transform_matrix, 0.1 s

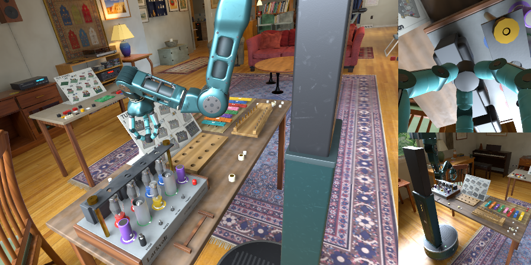R 440 62 237, 0 -2 -100, -61 79 -1, 22, tips 0 -17 152, 18 10 152, -17 10 151. Base. Camera -170 627 627, 50 -74 -45, -86 -50 -12
matrix: -0.795 -0.607 0.001 0.440 -0.607 0.795 -0.016 0.062 0.009 -0.013 -1.000 0.237; gripper: 0.022; thumb: 0.000 -0.017 0.152; index: 0.018 0.010 0.152; middle: -0.017 0.010 0.151
base: 0.000 0.000 0.000

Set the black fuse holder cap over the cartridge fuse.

matrix: -0.696 -0.718 -0.001 0.437 -0.718 0.696 -0.004 0.119 0.003 -0.002 -1.000 0.254; gripper: 0.007; thumb: 0.000 -0.002 0.144; index: -0.002 0.000 0.141; middle: 0.002 0.000 0.141
